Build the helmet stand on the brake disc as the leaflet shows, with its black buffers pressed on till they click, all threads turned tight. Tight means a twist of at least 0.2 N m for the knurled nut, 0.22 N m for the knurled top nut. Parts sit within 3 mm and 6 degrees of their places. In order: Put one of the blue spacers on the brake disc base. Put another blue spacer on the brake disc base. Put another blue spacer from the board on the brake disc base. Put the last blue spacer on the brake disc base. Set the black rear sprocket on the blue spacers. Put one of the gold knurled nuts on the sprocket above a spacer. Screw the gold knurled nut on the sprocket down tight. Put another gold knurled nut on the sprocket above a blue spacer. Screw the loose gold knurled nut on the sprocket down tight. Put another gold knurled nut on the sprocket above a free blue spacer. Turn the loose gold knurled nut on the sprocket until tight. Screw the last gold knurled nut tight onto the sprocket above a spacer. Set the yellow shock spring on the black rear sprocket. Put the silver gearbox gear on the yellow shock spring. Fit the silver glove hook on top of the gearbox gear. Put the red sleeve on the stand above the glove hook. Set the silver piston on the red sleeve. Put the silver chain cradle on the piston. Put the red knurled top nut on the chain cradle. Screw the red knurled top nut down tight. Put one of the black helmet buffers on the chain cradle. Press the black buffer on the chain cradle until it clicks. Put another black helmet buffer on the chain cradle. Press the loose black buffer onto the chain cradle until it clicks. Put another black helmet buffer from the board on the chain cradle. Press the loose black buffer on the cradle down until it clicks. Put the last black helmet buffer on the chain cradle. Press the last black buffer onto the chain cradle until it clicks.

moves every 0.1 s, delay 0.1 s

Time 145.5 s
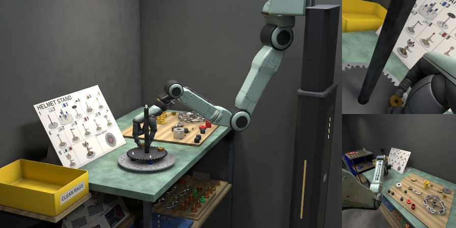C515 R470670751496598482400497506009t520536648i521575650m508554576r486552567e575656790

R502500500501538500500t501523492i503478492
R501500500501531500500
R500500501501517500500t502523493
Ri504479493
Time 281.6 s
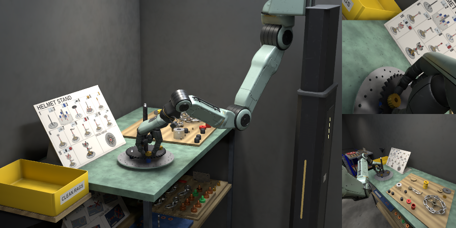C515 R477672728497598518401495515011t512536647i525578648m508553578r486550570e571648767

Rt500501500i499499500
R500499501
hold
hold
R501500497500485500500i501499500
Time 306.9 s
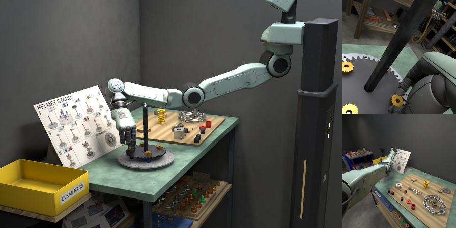C515 R458671738509600499526496404007t519538648i521576649m508552581r487548573e523629785

R500500500500521500500t503522492r500501497
R500500500499524500500
R500500500499526500500t503521493i503482494m500501498r500501498
R500500501500529500500
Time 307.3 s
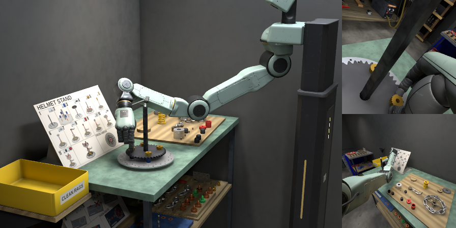C515 R459671738508600496495496400007t519538648i521576649m508552578r487550569e530644787

R500500501500532500500
R500499500500524500500t503520493i503483494m500501499r500502499
R500499500500510500500
R499500500
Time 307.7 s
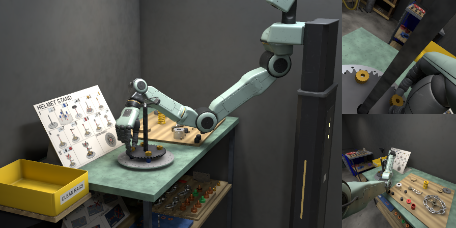C515 R459671739506600492455496411008t519538648i521576649m508554576r487551568e538657788

Rt503521493i502482494
Rt503520494i502483495
R500499500500501500500t501509498i501492498
R499499500500503500500t499500500i501500500
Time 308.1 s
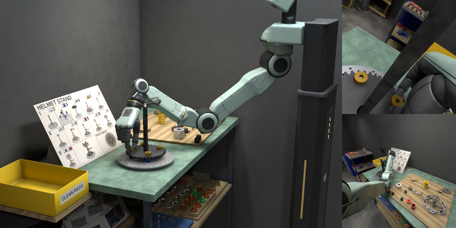C515 R459671739506600492454496411008t519538648i521576649m508554575r487552567e538657788

R499500500500492500500t500499500i501500500
R500500500500475500500i500501500
R499500500500468500500
R499500499500469500500
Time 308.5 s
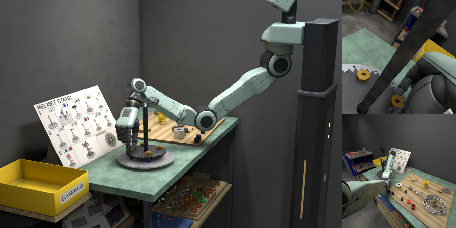C515 R459671738507600493468496405012t519535648i522578650m508554575r487552567e535653788

R500500499500472500500
R501499500500476500500
R500499500500480500500
R500500499500481500500t499501499
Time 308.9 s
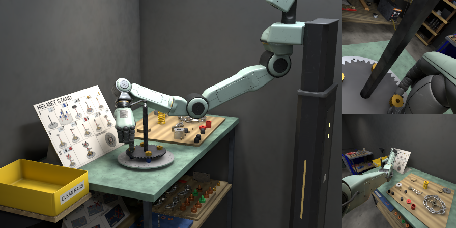C515 R459671738509600497510496401012t520535648i521578650m508554575r487552567e526637786

R500500499500484500500t500507499i500495499m500498513r500496511
R501499500500490500500t501516496i501486496m500498510r500497509
R500499500500498500500t502525492i503477492m500500504r500499503
R500499500500508500500m500500496r500500497
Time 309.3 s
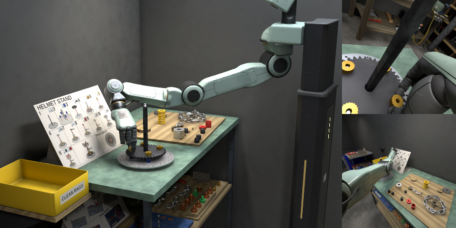C515 R459671738510600499533496406009t520537648i521577649m508552585r487549575e522624784

R500499500500515501500t502518494i503484495r500500497
R500499500500518501500t502519494i503483495m500500496r500501497
R499499500500520500500t502521493i503481494m500500496r500501497
R500499500500523500500t502524492i503478492r500501497
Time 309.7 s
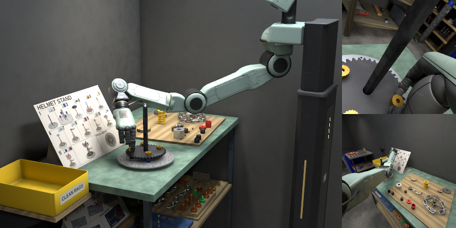C515 R459671738509600498516496401008t520537648i521576649m509552580r487549572e526635786

R500499500500526500500m500501498r500501497
R499499501500529500500i503479493m500501498
R499499501499532500500t502523492m500502499r500501498
R499499501499528500500t501513497i502488497m500500499r500501500
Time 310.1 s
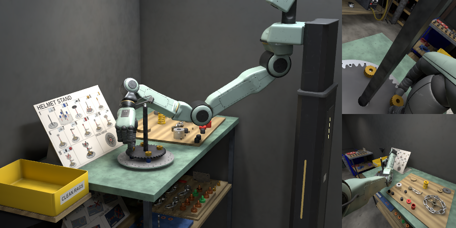C515 R459671738508600495478497403008t520537648i521576649m509553577r487551568e533650788

R499499501500518500500t500501500i500499500m500499501r500500501
R499499500500501500500t500499500i500501500r500499501
R499500500500481500500
R499500500500469500500t500500499
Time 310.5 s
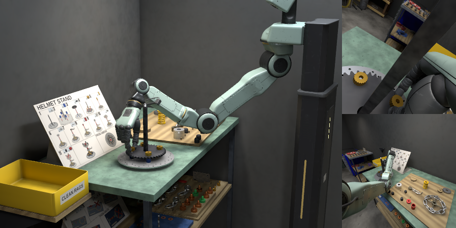C515 R459671738506600492455496411011t519535649i521577650m509553577r487551568e538657788

R499500500500468500500
R500500499500470500500
R501499499500475500500
R501499500500479500500t500501500
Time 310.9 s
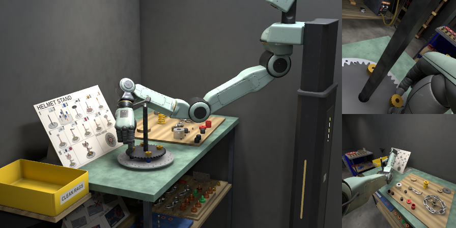C515 R458671738509600496499496400011t520535648i521578650m509553577r487551568e529642787

R500500500500481500500i500500499
R500499500500483500500t500503500i500497500m499500512r500498511
R500499500500488500500t501512497i502488497m499500509r500498508
Rt502521494i503479494m500501503r500500503
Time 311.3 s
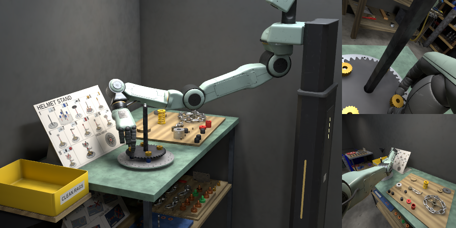C515 R459671738510599499529496404011t520535648i521578649m508552579r487550571e522627785

R500500500500505501500t502522492i504478492m500500496r500500497
R500500500500514501500t502523492i504478492m500500496r500500497
R500499501500517500500m500500496r500501497
R500499500500518500500t503522493m500500496r500501497
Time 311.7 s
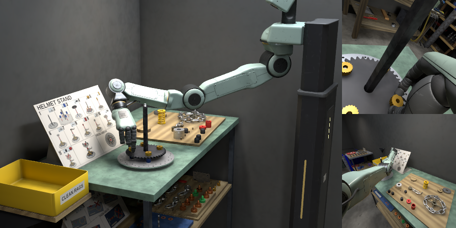C515 R458671738509600498524496403007t519538648i522575649m508552582r487549573e524631785

R500500500500522500500i502478492r500501497
R500499501500525500500m500501497r500501497
R500499501500527500500
R500500501500531500500
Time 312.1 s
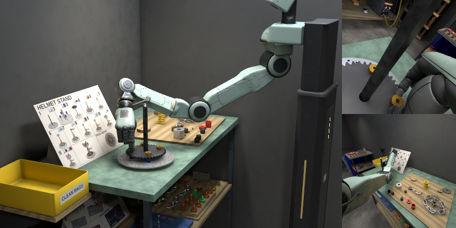C515 R459671738508600496492496400008t519537648i521575649m508553578r487550570e530645787

R500500501500531500500t502516496i502485496r500501499
R500499501500520500500t500505499i500496499r500500501
R500499500500505500500t499500500i500501500m500500501
R499500500500486500500t500499500r500499501
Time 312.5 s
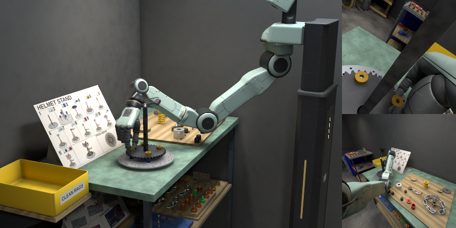C515 R459671738506600493453496412009t519537648i521576650m508554576r487551568e538657788

R499500500500471500500
R499500500500467500500
R500500499500469500500t500500499
R501499499500473500500
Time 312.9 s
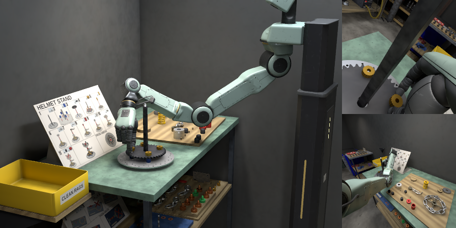C515 R458671738508600495485496401011t520535648i521578650m508554577r487550569e532647788

R501499500500478500500t499500499
R500499500500481500500
R500500500500482500500t500498501i500502500m500499510r500498509
R500500500500486500500t500501501m500499512r500498510
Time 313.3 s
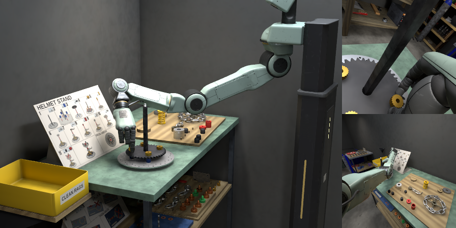C515 R458671738509600498520496402012t519535647i521578650m508554577r487550569e524632785

R500499500500492500500
R500499500500502500500t501501500i500499500
R500499500500512500500t501510497i501489497m500500499r500500499
R500501501500517500500t502520494i503480494m500500496r500500496
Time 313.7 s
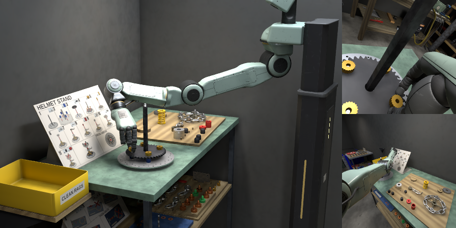C515 R458671738509600499532496405012t519535648i521580650m508552589r487548579e522625784

R500500500500518500500t502523493i503478493
R501500500500521500500m500500496r500500496
R500500501500524500500i503479493m500500496r500500497
R500500501500526500500t504522492m500500496r500500497
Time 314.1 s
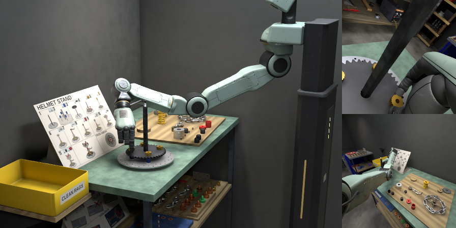C515 R459671738509600497504496400008t518537648i521575649m508552585r487548575e528640787

R500500501500530500500m500500496r500501497
R500500501499532500500t504519494i503483494
R500500501499524500500t501508498i501493498m500500501r500499500
R500500500500511500500t499500500i499500500r500499502
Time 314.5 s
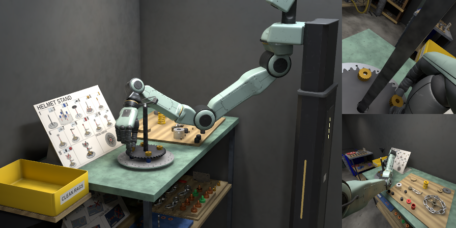C515 R459671738507600493461496408008t518537647i521575649m508553580r487549571e537655788

R499500500501492500500t500499500i499500500
R499500500500474500500m500500501
R499500500500467500500i500499500
R500500499500468500500
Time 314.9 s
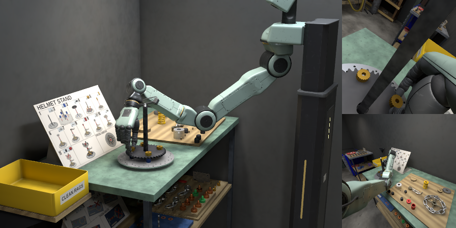C515 R458671738507600494468496405011t518535648i521578649m508552582r487548573e535653788

R501499499500472500500i500498499
R501499500500477500500
R500499500500480500500t499501500
R499500500500481500500
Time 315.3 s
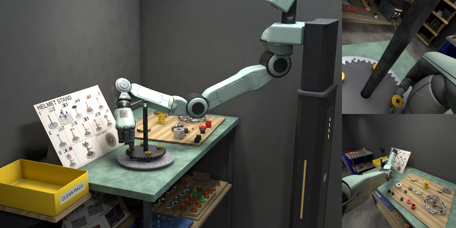C515 R459671738509600497511496401011t518535648i521578649m508552582r487548573e526637786

R500500499500485500500t502507499i501495499m499500506r500500505
R501499500500490500500t503516496i502486496m500500503r500501502
R501499500500499500500t504523492i503479493m500501498r500501498
R500499500500509500500t504522493m500500496
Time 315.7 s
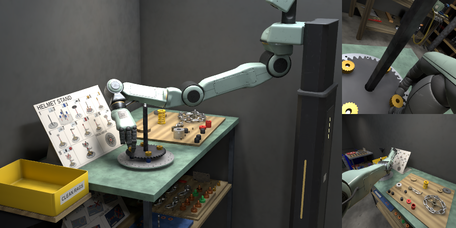C515 R459671738510600499533496406009t518537648i521577649m508552586r487548576e522624784

R500499500500515500500t504523493i503479494m500500496r500500497
R500499500500518500500t504522493m500500496r500501497
R501499501500520500500i503480493r500501497
R501500501500523500500m500500497r500501497
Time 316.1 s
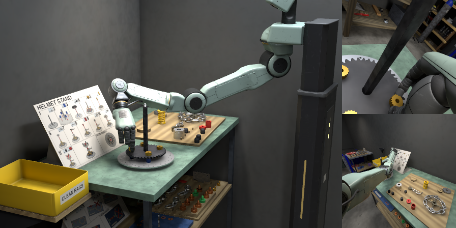C515 R458671738509600497515496401008t519537648i521576649m508553580r487549572e525635786

R500500501500526500500t503519494i503483494m500501497r500501497
R500500501500529500500
R501500501500532500500t503521493i503481493r500501499
R501499501500527500500t501511497i501490497
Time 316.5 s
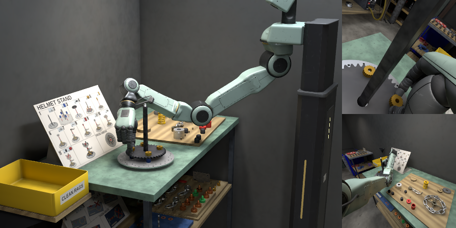C515 R458671738508600494476496403008t519537648i521576649m508554576r487551568e533650788

R500499500500515500500t500499500i500499500m500499501r500499501
R500500500500498500500i500501500r500499501
R500500500500478500500
R499500500500468500500t501500500
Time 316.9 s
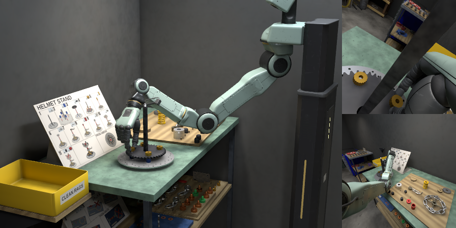C515 R459671738506600492455496411011t518535648i521577649m508553577r487550568e538657788

R499499499500468500500
R500499499500471500500
R501499499500475500500t499501500
R500499500500479500500
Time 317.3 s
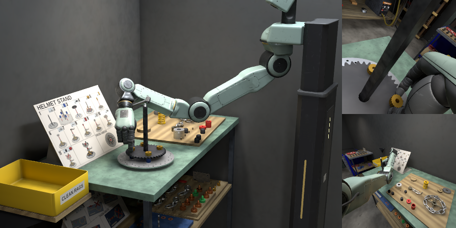C515 R458671738509600496500496400012t519535648i521578649m508553577r487550568e528642787

R500500500500481500500
R500500500500483500500t501501500i500502501m499500513r500498511
R501499499500489500500t502510497i501492498m500500510r500498509
Rt503519494i503483495m500500504r500500504
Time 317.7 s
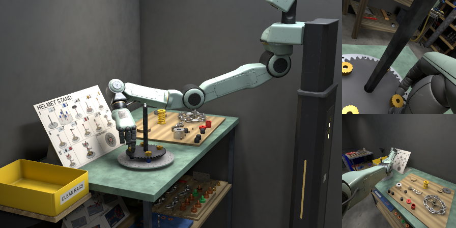C515 R458671738510600499530496405011t519535648i521578650m508552580r487549571e522626784

R500500500500506500500t503525492i504478492m500500496r500500497
R499499500500514500500i503480493
R500499501500517501500i502479493m500500496r500500497
R501499501500519501500m500500496r500501497
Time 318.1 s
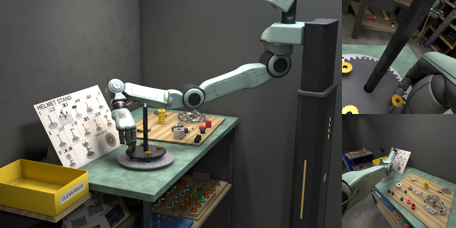C515 R458671738510599498523496403007t519538648i522576649m508552583r487548574e523630785

R500499500500523500500r500501497
R499500500500525499500m500500496r500501497
R500500501499527500500
R500500501500531500500t503522493i503481494m500501498r500501498
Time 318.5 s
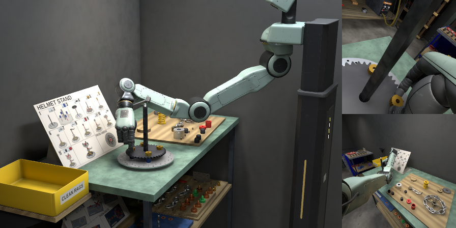C515 R459671738509600496490496401007t519537648i521576649m508552579r487550570e530645787

R500499501500530500500
R500499501500517500500t503520493i503482494m500502499r500501498
Rt503519494i503483494m500501499r500501499
R499500500
